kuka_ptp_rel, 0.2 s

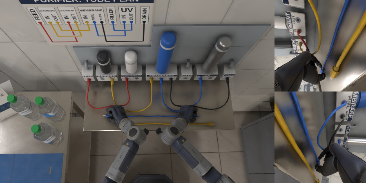R joints 9 25 -56 72 -38 -84 32, 532 -175 14, 3 -72 -69, 100 0 4, 9, tips 15 29 124, 15 63 125, 6 43 75, -10 40 66, -21 39 60. L joints 24 17 -54 79 -43 -73 22, 532 246 14, 4 72 -70, -100 1 -5, 9, tips 15 -30 125, 15 -64 126, 7 -44 74, -10 -40 66, -21 -39 60. Torso joints 698. Base. Camera 253 106 1212, 32 0 -95, 0 -100 0

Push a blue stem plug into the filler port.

R: GRIP(2.5)
R: SET_index({index_x 0.1, index_y -1.5, index_z 1.0})
L: GRIP(0.7)
L: SET_index({index_x 1.1, index_y 1.6, index_z 0.1})
L: SET_middle({middle_x -0.8, middle_y 0.9, middle_z -0.1})
